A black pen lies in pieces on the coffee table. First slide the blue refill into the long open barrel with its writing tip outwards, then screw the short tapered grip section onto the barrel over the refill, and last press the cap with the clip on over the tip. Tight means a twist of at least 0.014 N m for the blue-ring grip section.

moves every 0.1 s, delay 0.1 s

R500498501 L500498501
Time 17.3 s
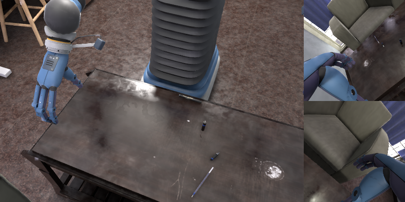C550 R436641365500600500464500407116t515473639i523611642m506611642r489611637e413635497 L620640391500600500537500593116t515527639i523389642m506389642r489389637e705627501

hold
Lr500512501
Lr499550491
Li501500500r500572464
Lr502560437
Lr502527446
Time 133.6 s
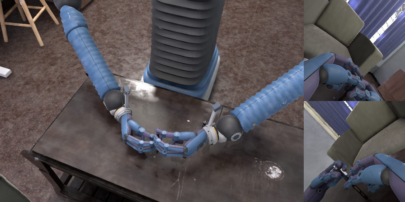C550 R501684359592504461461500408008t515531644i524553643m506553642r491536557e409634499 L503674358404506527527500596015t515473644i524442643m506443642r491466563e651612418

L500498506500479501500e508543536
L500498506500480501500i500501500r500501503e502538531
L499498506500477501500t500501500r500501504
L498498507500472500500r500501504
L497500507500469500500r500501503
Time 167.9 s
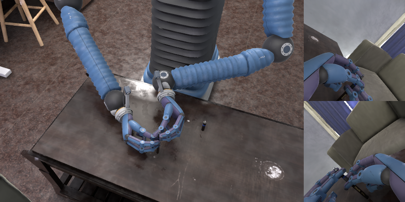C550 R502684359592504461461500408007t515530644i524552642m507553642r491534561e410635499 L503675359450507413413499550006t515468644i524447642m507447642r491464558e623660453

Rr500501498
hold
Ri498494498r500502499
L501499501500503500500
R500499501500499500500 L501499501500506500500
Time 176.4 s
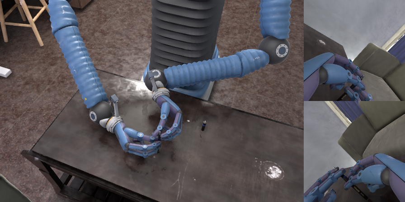C550 R502684358599504491491502400007t515530644i524552643m506552642r491536558e412612477 L503675359462510408407498538011t515472645i524447643m507446642r491468570e617659449

Li500502499m500506499
L500498500t500499500i500502499m500501499
Lt500495500i499504498m499502498r500500498
Lt501491500i498507497m499504497r500500496
Lt501489500m500505498
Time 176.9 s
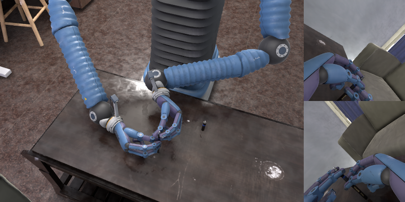C550 R502684358599504491491502400007t515530644i524552643m506552642r491536558e412612477 L504674359462510408407498538007t515471644i524449643m506448642r491468569e617658448

Rt501506500i499497499m500497499 Lm500506498r500499496
Rt500501500i500499500m500499500 Li499507498r500499496
Rt500499500i500501500m500501500
Lr500499497
Rt500499500i500501499m500501499 Lr500499497
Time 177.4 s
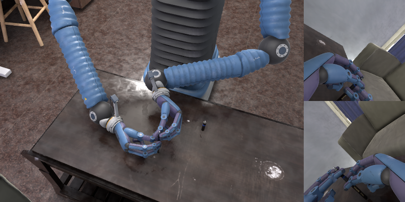C550 R502684358599504491491502400010t515529644i524554643m506554643r491536558e412612477 L504674359462510408407498538006t515470644i525450643m506449642r491467563e617658448

Rt500499500i500501499m500501499
Rt500497500i500503500m500503500 Lr500499497
Rm500502500
hold
R501496501t500500501r500497505 Lr500498499
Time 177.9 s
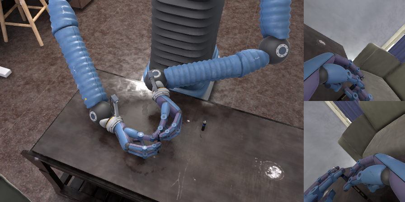C550 R502684358599504491491502400015t515526644i524557643m506556642r491536558e412612477 L504674359462510408407498538006t515470644i525450643m506449642r491466559e617658448

R502496501t500501500r500496508
Rr500496508
Rr500499507
hold
Rt500499500r500500503
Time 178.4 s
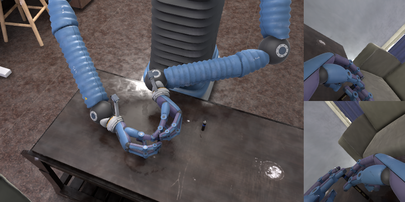C550 R502684359599504491491502400015t515527644i524557643m506556642r491532568e411612477 L503674359462510408407498538006t515470644i525450643m506449642r491464558e617658448

hold
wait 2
R500498500t500503500i500496500m500497500
R499498500t500505500i500494500m500495500
Ri500494500m500495500
Rt501500500i499498499m500499499
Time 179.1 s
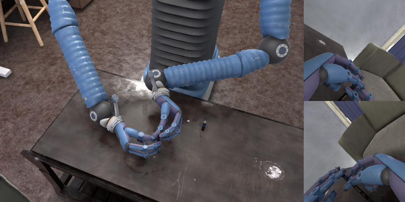C550 R502684358599504491491502400011t515528644i524554643m506554642r491532570e412612477 L503674359462510408407498538006t515470644i525450643m506449642r491464558e617658448

R500499501t501505500i499497498m500498498r500500499
Rt501511500i498495497m500496497r500500496
Rt500515499i498493497m499494497
Rr500500496 Lt502490500i497507497m500504498
Rr500501496
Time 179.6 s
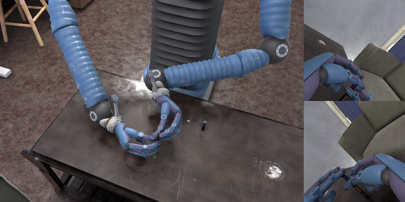C550 R502684358599504491491502400008t515530644i524552642m506553642r491532567e412612477 L504674359462510408407498538006t515470644i525450643m506449642r491464558e617658448

hold
Rr500501497
Rr500501497 L501499501500501500500
L501499501499503500500
Rr500501497 L502498500499507500500
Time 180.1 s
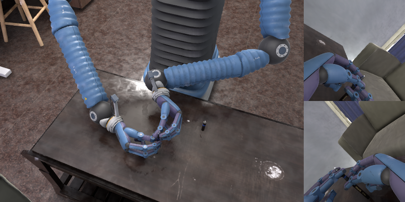C550 R502684358599504491491502400008t514530644i523552642m506553642r491533562e412612477 L503675359462510408408498538006t516470645i523450643m507449642r491464558e617658448

L503498499499513501500e524490493
Rr500502498 L504498498499518501500
L505498497499523500500
L505499497499525500500e545475486
L505498497499527500500e543471484
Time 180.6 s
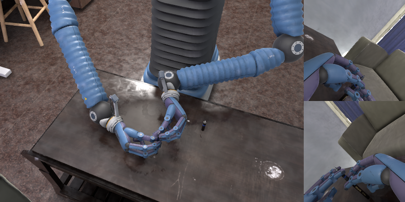C550 R502684358599504491491502400008t514531644i523553642m506553642r491535558e412612477 L504675359440508420420499560006t515470645i523450643m507449642r491464558e631653445

R500499501 L504498496499527500500e540470485
L504498496499527500500e535470486
L503498496499528500500e530472486
L503498495499528500500e524474487
L502498495499528500500e518478489
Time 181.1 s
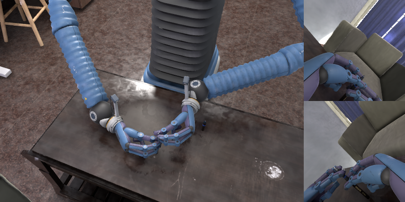C550 R502684358599505491491502400008t514531644i523553642m506553642r491536558e412612477 L504674358410507456456500590006t515470645i523450643m507449642r491464558e651638438

L501497495499527500500e511479488
L501498496499525500500e504479485
L501498496499523500500e499478481
L500499496499521500500e493472474
L499499496499520500500e487466467
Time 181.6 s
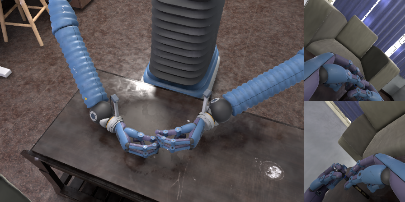C550 R502684358599505491491502400008t514531644i523553642m506553642r491536558e412612477 L504674358400505500500502600006t515470645i523450643m507449642r491464558e657626431

L499497496499520500500t500490499i499507497e481462464
L499498496500522499500e475461464
L498498496499524499500
L497498496499526500500
L497498496499527500500
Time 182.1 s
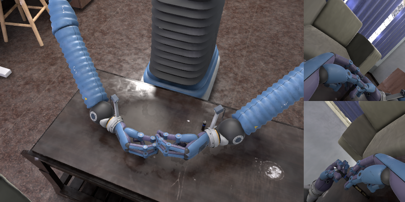C550 R502684358599505491491502400008t514531644i523553642m506553642r491536558e412612477 L504675357407505537537503593006t515470644i524450643m507449642r491464558e647608414

L496498496499528499500
L495498497499527499500
L495497497499526500500
Rt500512499 L496497498499522500500
L496497499499518500500
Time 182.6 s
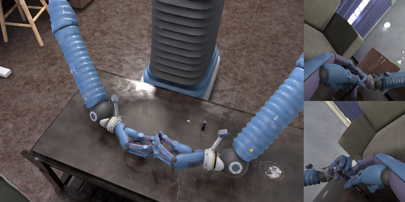C550 R502684358599504491491502400008t514531644i523553642m506553642r491536558e412612477 L504675357435506575576505565006t515471644i524450643m507449642r491464558e621598402

L498497500499512500500
L498498501499507500500
hold
hold
hold
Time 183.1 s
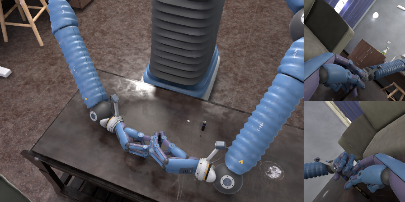C550 R502684358599504491491502400008t514531644i523553642m506553642r491536558e411612477 L504675357451508587587505549006t515471644i524450643m507449642r491464558e607600401

R500499500500499500500
R500499500500496500500 L500498501500501500500
R499498499500493500500 L499498501500502500500
R499498499500490500500 L499498501500502500500
R500498498501488500500 L499498501500502500500
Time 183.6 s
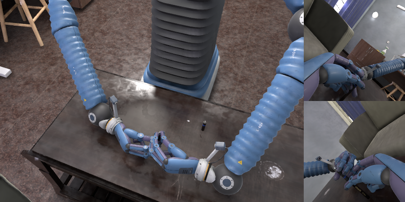C550 R502684358600504496496502400008t514530644i523553642m506553642r491536558e413610474 L504675357452507587588505548006t515471644i524450643m507449642r491464558e606600401

R500498498501488500500 L499498501500502500500
R500498499500491500500 L499498501500502500500
R500498500500495500500
hold
R500498501500499500500
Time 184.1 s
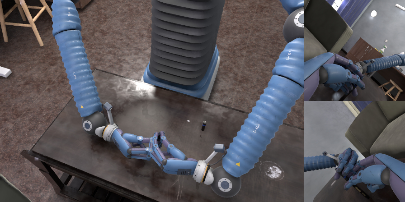C550 R502684358599504512512503401008t514530644i523553642m506553642r491536558e421606467 L503675357454507589589505545006t515471644i524450643m507449642r491464558e603601401

hold
hold
Lt501492500i499505498m500502499
Lt500497500i500502499m500501500
Lt500501500i500499500m500499500
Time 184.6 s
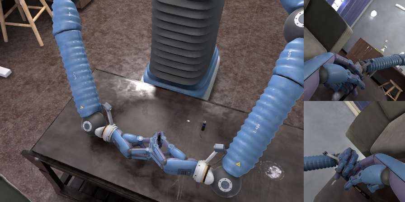C550 R502684358599504513513503401008t514530644i523553642m506553642r491536558e422606466 L504675357454507589589505545006t515471644i524450643m507449642r491464558e603601401

hold
Lt500501500i499499500m500499500
Li500499500m500499500
Lt500503500i500497500m500497500
Lt500507500i500492499m500493500r500502503
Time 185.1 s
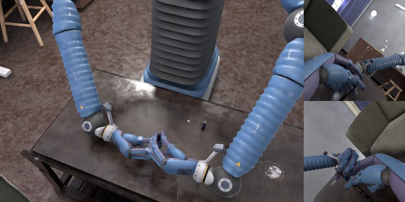C550 R502684358599504513513503401008t514531644i523553642m506553642r491536558e422606466 L504675357454507589589505545011t515473644i524448643m507447642r491464558e603601401

Lt500507500i500491499m500492500r500504507
Lt500504500r500504508
Lt500501500i500498500r500502508
Lt500499500r500501505
Lr500500503
